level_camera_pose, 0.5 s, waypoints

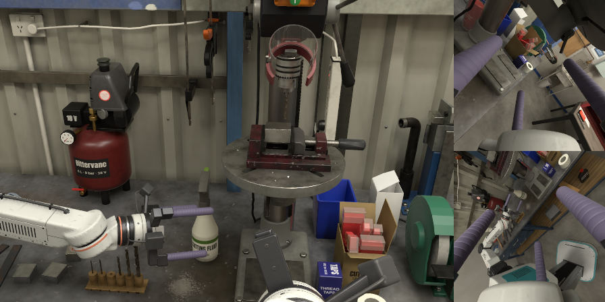R 68 372 390, 9 52 85, 98 13 -18, 116. L -58 613 868, 93 14 34, 29 -84 -46, 116. Camera 1776, 0 44 90, 100 0 0
R517593348509552585598513482116 L485653467593514534529416454116

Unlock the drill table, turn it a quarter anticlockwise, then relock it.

done
